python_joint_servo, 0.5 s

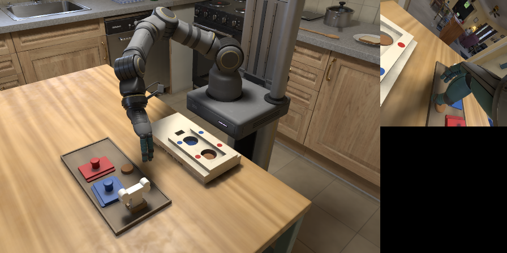R joints -140 -63 -100 89 -44 47 -30, 536 177 71, 1 2 -100, 40 91 2, 42, tips 13 12 105, 18 67 105, 3 67 106. Torso joints 541. Base. Camera 846 709 565, -54 -63 -56, -77 64 2
arm.servo_j([-2.449, -1.096, -1.748, 1.546, -0.766, 0.822, -0.525])
arm.gripper.move(0.042)
arm.move_thumb(0.013, 0.012, 0.105)
arm.move_index(0.018, 0.067, 0.105)
arm.move_middle(0.003, 0.067, 0.106)
torso.move(0.541)
base.move(0.000, 0.000, 0.000)

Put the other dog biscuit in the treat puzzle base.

arm.servo_j([-2.528, -1.203, -1.801, 1.326, -0.779, 0.880, -0.634])
